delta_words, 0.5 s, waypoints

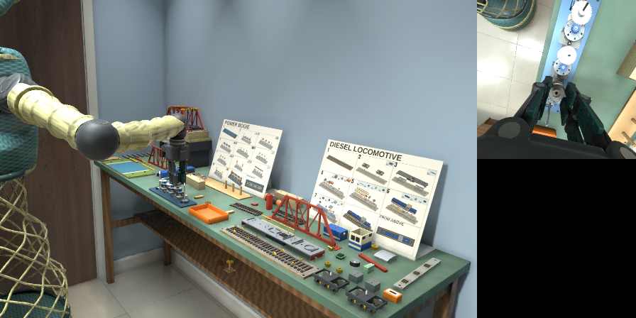R -238 442 1507, 0 100 0, 79 0 62, 26. Base. Camera 529, 1 22 97, 100 -3 0

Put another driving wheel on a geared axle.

R up 1 open 15 B500500500
